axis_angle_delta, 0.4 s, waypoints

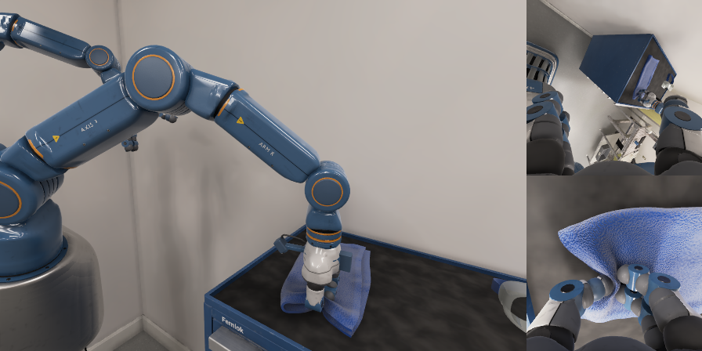R 324 -649 982, 8 1 -100, 99 15 8, 2, tips 0 -13 111, 15 13 113, -15 12 113. L 339 -117 1261, 23 -53 -82, 50 -66 56, 115, tips 0 72 116, 15 -71 117, -15 -71 117. Camera -103 -807 1305, 81 55 -21, 57 -82 2

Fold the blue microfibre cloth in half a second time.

right position: 0.9 0.2 1.9; rotation: 0.84 0.36 0.40 0.1; gripper: 0.0; thumb: 0.0 0.6 -0.3; index: 0.0 -0.6 -0.3; middle: 0.0 -0.5 -0.3
left position: 0.1 -0.1 0.0; rotation: 0.68 0.13 -0.72 0.7
